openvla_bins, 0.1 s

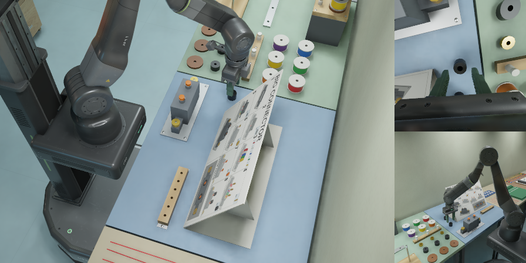R 116 -145 1459, 0 56 83, 43 -75 51, 44. Base. Camera 1188, 0 -56 -83

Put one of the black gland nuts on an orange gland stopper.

128 131 134 128 128 128 101 128 128 128
